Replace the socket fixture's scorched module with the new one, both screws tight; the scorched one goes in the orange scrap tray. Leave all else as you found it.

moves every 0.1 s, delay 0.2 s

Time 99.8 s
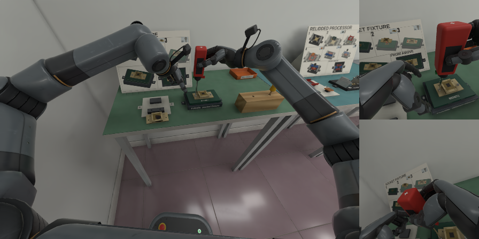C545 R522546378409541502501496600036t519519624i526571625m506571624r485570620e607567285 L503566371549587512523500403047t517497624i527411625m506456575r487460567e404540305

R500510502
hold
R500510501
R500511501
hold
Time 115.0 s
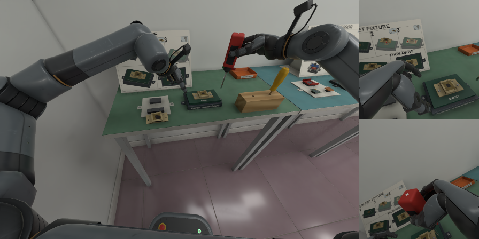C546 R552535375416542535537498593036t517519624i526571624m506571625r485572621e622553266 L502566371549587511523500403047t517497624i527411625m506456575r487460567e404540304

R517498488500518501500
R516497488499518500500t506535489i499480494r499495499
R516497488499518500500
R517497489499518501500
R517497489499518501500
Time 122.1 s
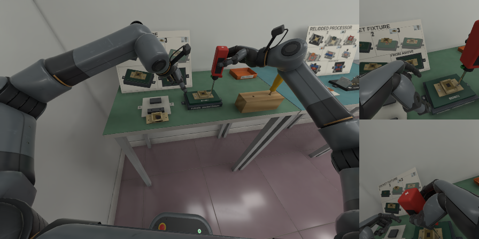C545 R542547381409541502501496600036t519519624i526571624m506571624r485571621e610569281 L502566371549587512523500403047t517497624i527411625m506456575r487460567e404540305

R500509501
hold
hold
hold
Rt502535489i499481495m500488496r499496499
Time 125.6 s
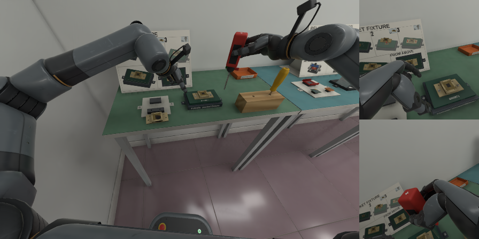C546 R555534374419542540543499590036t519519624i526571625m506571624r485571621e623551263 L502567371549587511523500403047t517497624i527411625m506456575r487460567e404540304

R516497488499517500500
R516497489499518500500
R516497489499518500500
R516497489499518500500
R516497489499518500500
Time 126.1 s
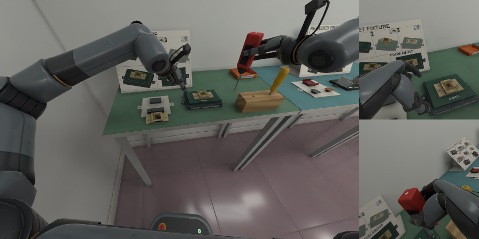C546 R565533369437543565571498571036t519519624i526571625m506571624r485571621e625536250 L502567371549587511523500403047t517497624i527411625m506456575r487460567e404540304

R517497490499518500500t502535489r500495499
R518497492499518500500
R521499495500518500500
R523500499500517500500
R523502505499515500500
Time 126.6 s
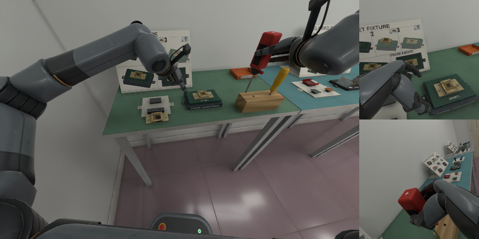C546 R575532364462543582591499543036t518519624i526571625m506571624r485571621e625532247 L502566371549587512523500403047t517497624i527411625m506456575r487460567e404540304

R522504508499513500500
R515508507499508500500
R508510503500504500500
R502507500
R500501499
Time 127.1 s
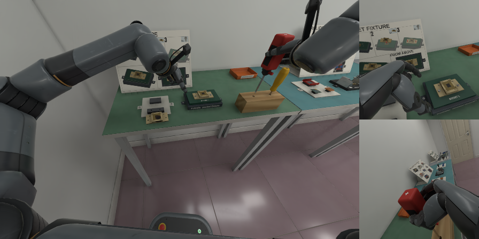C546 R587535367481544588598499521036t518519624i526571625m506571624r485571621e625535252 L502567371549587511523500403047t517497624i527411625m506456575r487460567e404540304

hold
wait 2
R501502502
R502505504
R501506503
R500506501
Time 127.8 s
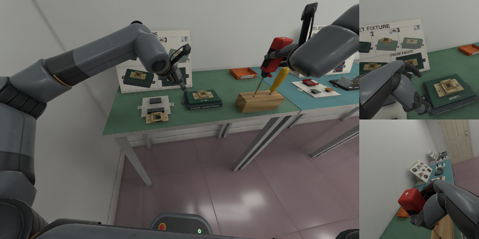C546 R588537368482543588598499520036t518519624i526571625m506571624r485571621e625536253 L502566371549587512523500403047t517497624i527411625m506456575r487460567e404540304

R500508499
R500510499
R500513499
R500517499
R500521499
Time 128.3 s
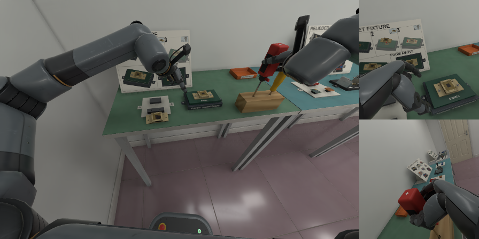C546 R588542368482543588598499520036t518519624i526571625m506571624r485571621e625537253 L502566371549587512523500403047t517497624i527411625m506456575r487460567e404540304

R499522499
R499517499
R500511499
R500509499
R500507499
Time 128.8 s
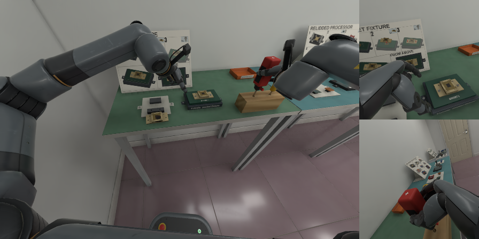C546 R588553368482543588598499520036t518519624i526571625m506571624r485571621e625539252 L502567371549587512523500403047t517497624i527411625m506456575r487460567e404540304

hold
hold
Rt504535489m500488496r499495499
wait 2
R499500500t502518496i499490497m500494498r500498499
Rt499500500i500499500m500499500r500500501
Rt500499500i500501500m500501500r500501500
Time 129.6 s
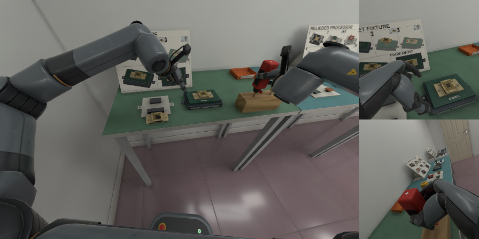C546 R588555368482543588598499520036t518519624i526571625m506571624r485571621e626539252 L502567371549587512523500403047t517497624i527411625m506456575r487460567e404540304

Rt500499500i500502500m500502500r500502500
Rt500499500i500502500m500502500r500502500
Rt500498500i500503500m500503500r500503500
Rt500494500i501508500m500508500r499508500
Rt499490500i501512500m500513500r499513500
Ri501510500m500510500
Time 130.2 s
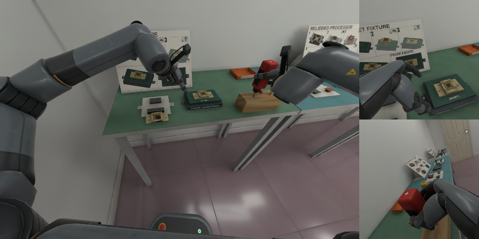C546 R588555368482543588598499520043t518515624i526574625m506574624r485574621e626540252 L502566371549587512523500403047t517497624i527411625m506456575r487460567e404540304

Rt499496500
hold
hold
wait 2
R503498489 L492502494500498501500t500496500i499504500
R505496478 L483504487500497502500t500491500i499510500
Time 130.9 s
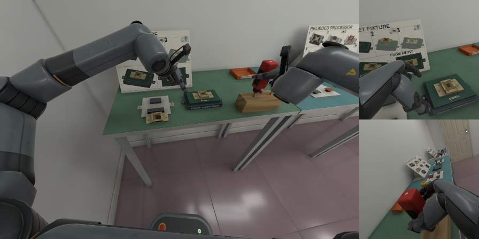C546 R588555368482543588598499520064t517506624i527586625m506587624r484587621e626540252 L502566371549587512523500403047t517497624i527411625m506456575r487460567e404540304

R505494470 L473505480501496503500t500490500i499511500
R505491468 L466507475501495503500t500491500i499511500
R506486467499500500500 L462509473501494503500t500492500i499512500
R506483467e476454453 L461510473500494504500t500493500i499513500
R505483472e475465459 L461510472500494504500t500492500i499512500
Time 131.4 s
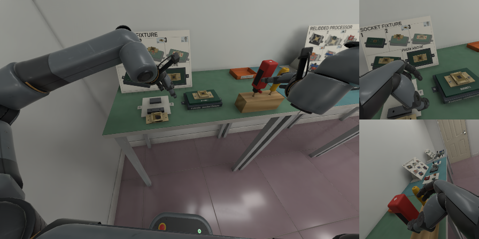C546 R591552355482543588598499520064t517506624i527586625m506587624r484587621e624526238 L489570361544588516530502405029t517486624i526425625m506456575r487460567e395539297

R505487479 L462509472500494504500t500490500
R503494489 L467510475500494503500t500489499
L473511480500495503500t500496499i499506498m500500499r500500499
L481512487500497502500t501488496i499514494m500500497r500500497
L488514492500498502500t500498500i500499500m500500501r500501500
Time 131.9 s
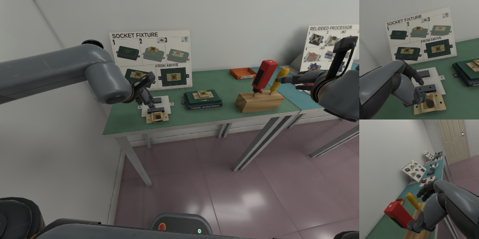C545 R593545344482543588598499520064t517506624i527587625m506587624r484587621e613509219 L469575347536590522541506409008t517472624i525439625m506456575r487460567e382533277

L494516496t500496500i500501500m500500501r500500501
L498518499t501490497i499508497m500500498r500499498
L500518500t500502501i501495501m500500501r500500501
L500516500t500505502m500500501r500500501
L500509500i501491503
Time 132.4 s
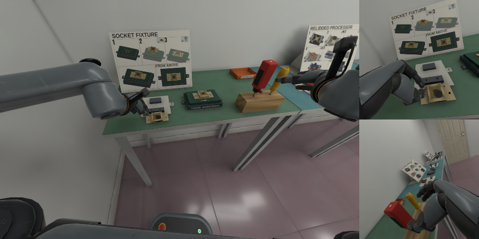C546 R593545344482544588598499520064t517506624i527587625m506587624r484587621e613509219 L464584344534591523543507410000t517462621i524449622m506456573r487459565e379532270

hold
L500500499
hold
hold
hold
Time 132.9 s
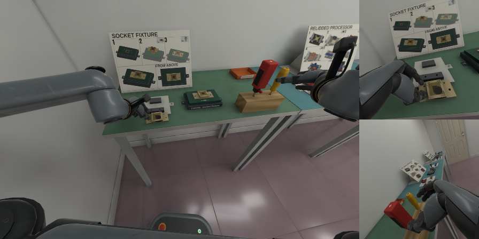C546 R593545344482544588598499520064t517506624i527587625m506587624r484587621e613509219 L464587344534591523543507410005t517469624i525439625m506456575r487460567e379534271

hold
L499506502
L498512503501500500500
L499512503
L500509501501500500500
L504505501
L508502501e504502510
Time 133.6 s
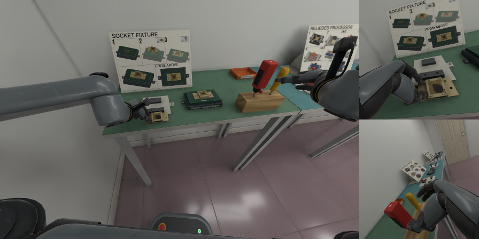C546 R593545344482544588598499520064t517506624i527587625m506587624r484587621e613509219 L464592345534591524543508410005t517469624i525439625m506456575r487460567e379535271

L510502502t499500500
L511502502
L511502502
L512502502
L512502502t500503501
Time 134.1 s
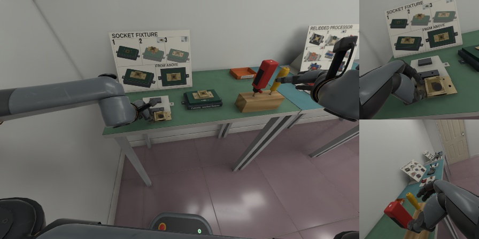C546 R593545344482544588598499520064t517506624i527587625m506587624r484587621e613509219 L468592346534591525543508410003t517466623i525439625m506456575r487460567e381537276

L512502502
L511502502t500504501
L511502502
L507502501t499505501
L502501501
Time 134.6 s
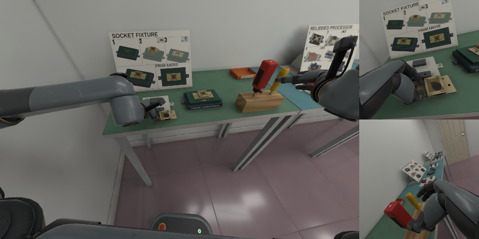C546 R593545344482544588598499520064t517506624i527587625m506587624r484587621e613509219 L474592347534591525543508410003t517467623i525439625m506456575r487460567e384540283

L500497500
L499492500t499507501i500498500
L500487501500501499500t500509500i501492500
L503485501t500511499i501487500
L508489502501504498500t501514499i502484500
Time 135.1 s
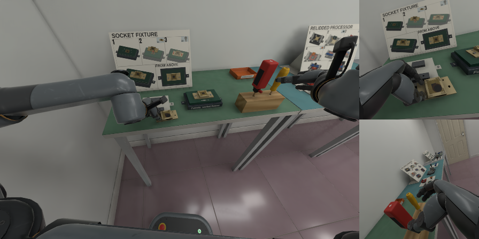C546 R593545344482544588598499520064t517506624i527587625m506587624r484587621e613509219 L475590347534591524543508410009t516473624i525438625m506456575r487460567e385540285

L513495503502507496500t501516500i502483500
L515499505501508494500
L515501505501509494500t500506500
L512502504501507495500
L509501502501505496500
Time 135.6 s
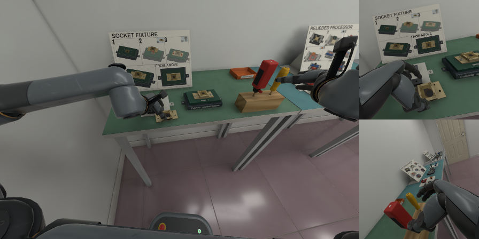C546 R593545344482544588598499520064t517506624i527587625m506587624r484587621e613509219 L481586349543588522534507406040t517493624i527415625m506456575r487460567e385540285

L506500501501503497500
hold
hold
hold
hold
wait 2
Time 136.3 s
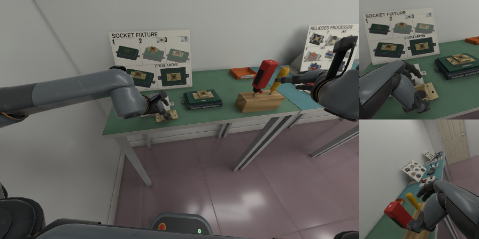C546 R593545344482544588598499520064t517506624i527587625m506587624r484587621e613509219 L485586349548585520527507404041t517493624i527414625m506456575r487460567e385541285

L500504500501499503500
L500507501501498505500
L501508501501497505500
L501507501502497504500
L500507500
L500508500
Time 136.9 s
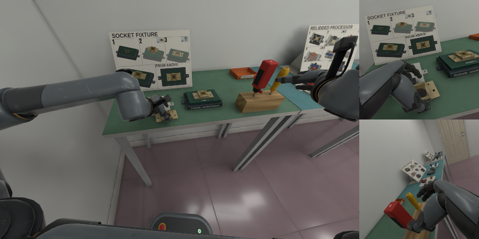C546 R593545344482544588598499520064t517506624i527587625m506587624r484587621e613509219 L485589350542588523530510405041t517493624i527414625m506456575r487460567e387543287

L499508501
L499508501
hold
L500503500t500497500i500503500
Lt499495500i499505500
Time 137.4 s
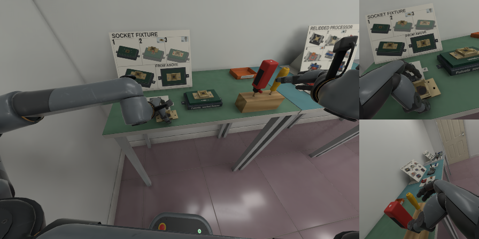C546 R593545344482544588598499520064t517506624i527587625m506587624r484587621e613509219 L485593350542588524531511405041t517493624i527414625m506456575r487460567e388545289

hold
Lt499496500i499505500
Li500505500
Lt499497500i500505500
Lt499496500i500505500
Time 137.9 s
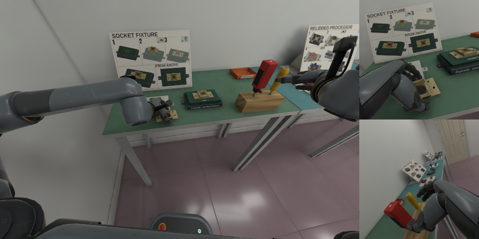C545 R593545344482544588598499520064t517506624i527587625m506587624r484587621e613509219 L485593350542588523531511405036t518491624i526421625m506456575r487460567e388545289

Li500505500
Lt499496500i500505500
Lt499497500i500503500
Lt499490499i499509498m500500498r500500498
Lt500482498i499515496m500500497r500500497
Lt500480497i499517495m500500497r500500497
Lt500479497i498518495m500500497r500500497
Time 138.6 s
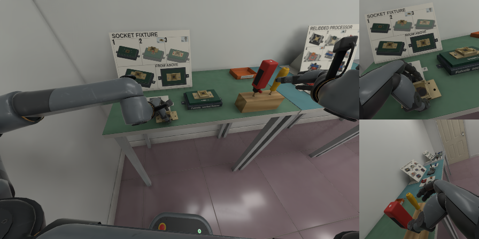C545 R593545344482544588598499520064t517506624i527587625m506587624r484587621e613509219 L485593350542588523531511405031t518489624i526427625m506456574r487460566e388545289

Lm500500497r500500497
Lm500500497r500500497
Lm500500497r500500497
L499501501
L499497501m500500497r500499497
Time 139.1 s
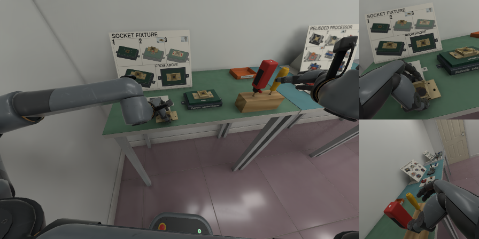C545 R593545344482544588598499520064t517506624i527587625m506587624r484587621e613509219 L485593350542588523531511405030t517488623i526428625m506456569r487460560e388545289

L499490501
L500480500t504480497m500500497
L500473500m500499498r500499499
L500468503499500500500
L498468508498499500500
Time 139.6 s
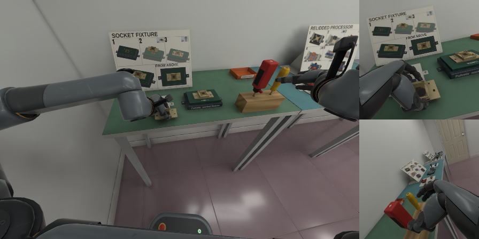C546 R593545344482544588598499520064t517506624i527587625m506587624r484587621e613509219 L485587350541588524531511406029t515488623i526428625m506456565r487459557e388543288

L496471518496497499500
L494476527494496498500
L494482533493495497500
L493486534493495497500t505480498r500499500e510499512
L494490529494496497500e510499511
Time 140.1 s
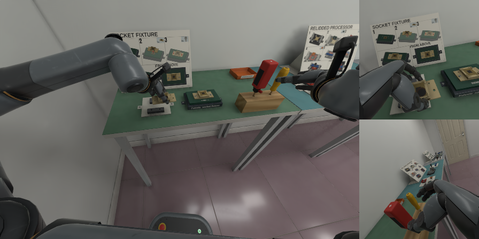C546 R593545344482544588598499520064t517506624i527587625m506587624r484587621e613509219 L483572360542589519535503407030t516488623i526428625m506455564r486458557e389538290

L495492522496496498500e509498509
L498496511498498499500
hold
L500500500
hold
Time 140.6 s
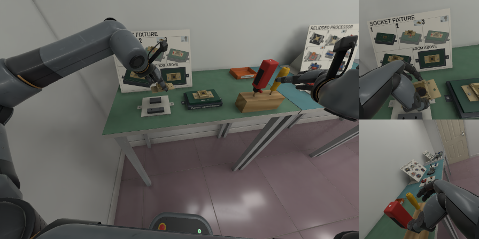C546 R593545344482544588598499520064t517506624i527587625m506587624r484587621e613509219 L481567371544588514541494409030t517488624i526428625m506455564r486457557e394538295

hold
hold
B502500497
B509500487
L500500500 B518500473
R502502502 L502501502 B526499458
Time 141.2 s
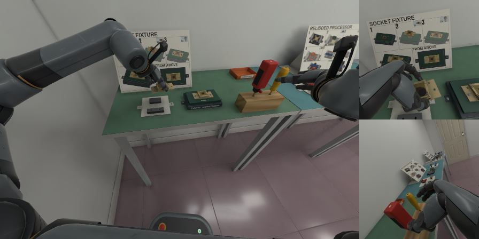C545 R593545344482543588598499520064t517506624i527587625m506587624r484587621e613509219 L481567371545588514541494409030t517488624i526428625m506455564r486457557e394538295

R503502503 L503502503 B534498446
R503501501500501500500 B541498438
L502500501 B545497434
B547497430
L501500500 B548497428
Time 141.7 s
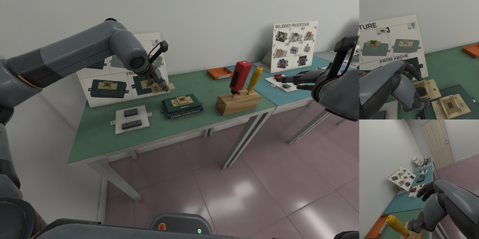C545 R593545343483543588598499519064t517506624i527587625m506587624r484587621e613509219 L481567371545588514541494409030t517488624i526428625m506455564r486457557e392538290

R501500499 B547497431
B544497434
B539497441
B533498452
L499498498 B525499465
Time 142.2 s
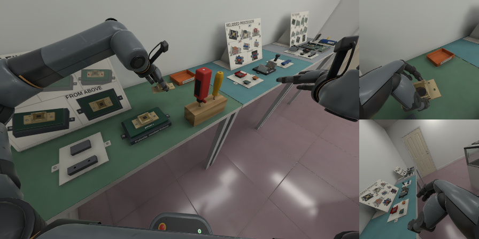C546 R593545343483544588598499519064t517506624i527587625m506587624r484587621e613509219 L481568371544588514541494409030t517488624i526428625m506455564r486457557e392538290

B516499478
R498498498 L497498498 B507499489
R497498499 L497498497
hold
R500500499 L500500499
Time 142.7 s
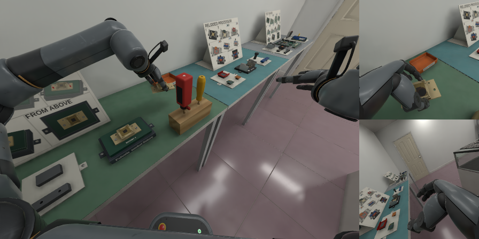C546 R593545343483544588598499520064t517506624i527587625m506587624r484587621e613509218 L481567371544589514541494409030t517488624i526428625m506455564r486457557e394538295

hold
hold
R500500500500499500500
hold
hold
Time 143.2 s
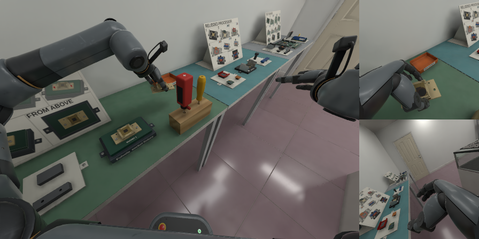C546 R593545344483544588598499520064t517506624i527587625m506587624r484587621e613509219 L481567371544588514541494409030t517488624i526428625m506455564r486457557e394538295

Lt504479497
L500500501
L500502508500498500500
L499504518500496500500
L498506530500494501500
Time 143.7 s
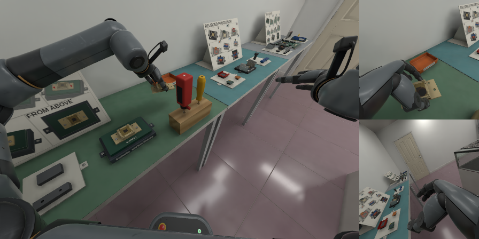C546 R593545344482544588598499520064t517506624i527587625m506587624r484587621e613509219 L481568372544588514541494409030t518488624i526428625m506455564r486457557e394538295

L498508539500492501500
L498509543500490501500
L498509544501490501500
L498509545501490501500
L498509545501490501500
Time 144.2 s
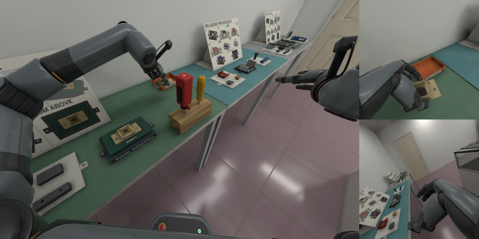C546 R593545344482544588598499520064t517506624i527587625m506587624r484587621e613509219 L480572391541589520554494416030t518488624i526428625m506455564r486457557e403540303

L498509545501490501500
L498509545501490501500
L499508544501490500500
L499508542501490500500
L498506534501492501500
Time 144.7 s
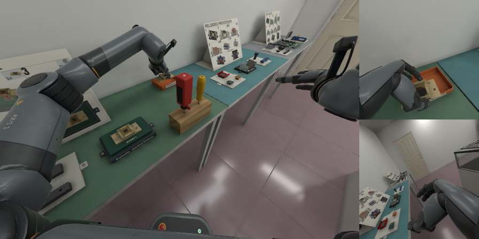C546 R593545344482544588598499520064t517506624i527587625m506587624r484587621e613509219 L478577416535590526568494427030t518488624i526428625m506455564r486457557e422542313

L499504524501494501500
L499501514
hold
hold
hold
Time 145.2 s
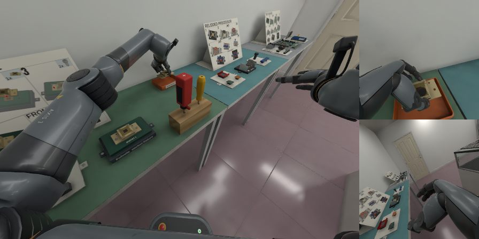C546 R593545344482544588598499520064t517506624i527587625m506587624r484587621e613509219 L478580430532590530576495435030t518488624i526428625m506455564r486457557e444541318

hold
hold
L502508497
L503517494501500500500
L502521496
L500520499
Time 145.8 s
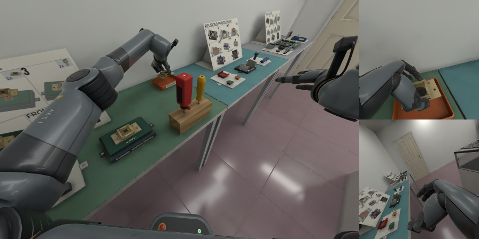C546 R593545344482544588598499520064t517506624i527587625m506587624r484587621e613509219 L478581430532590531576496435030t518488624i526428625m506455564r486457557e443542318

L500516500
L500510500
L500506499
L500506499
hold
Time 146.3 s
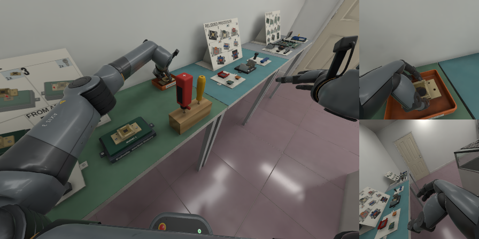C546 R593545344482544588598499520064t517506624i527587625m506587624r484587621e613509219 L479591429532590531576496435030t518488624i526428625m506455564r486457557e441546318

L500501500
hold
hold
L500501500t504470494i497527491
L500502500t505463491i497532488
Lt505462490i497534487
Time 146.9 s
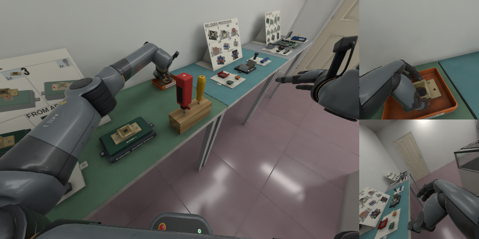C546 R593545344482544588598499520064t517506624i527587625m506587624r484587621e613509219 L479592429532590531576496435030t518488624i526428625m506455564r486457557e441547318

Lt504471494i498526491
Lt501491499i499510498
Lt500501500i500500499
Lt500502500i500499500
Lt500502500i500499500
Lt500502500i500498500
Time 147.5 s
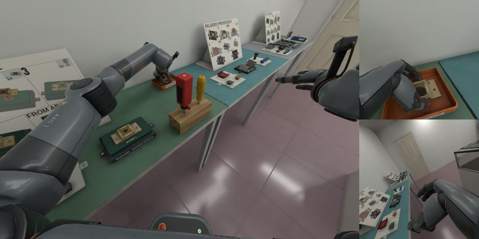C546 R593545344482544588598499520064t517506624i527587625m506587624r484587621e613509219 L479593429532589531576496435031t517489623i526427625m506455564r486457557e441547318

Lt501505500i501493500m500500502r500501502
Lt500503500i501492500m500501505r500501505
Lt499500500m500500506r500501505
Lt499497500i500496500m500500506r500501505
L499498500t499497500m500500505r500501505
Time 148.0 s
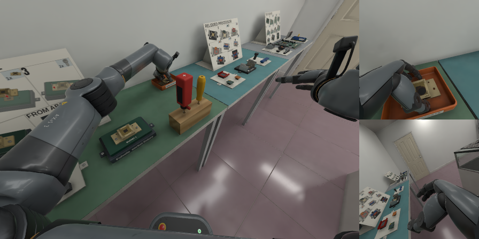C546 R593545344482544588598499520064t517506624i527587625m506587624r484587621e613509219 L479593429532590531576496435039t518493623i527420625m506456567r487458560e441547318

L499491500i500497500m500501504r500501504
L500483500
L500475500i500500501
L500470498i500501500m500500501
L500466489i500502500
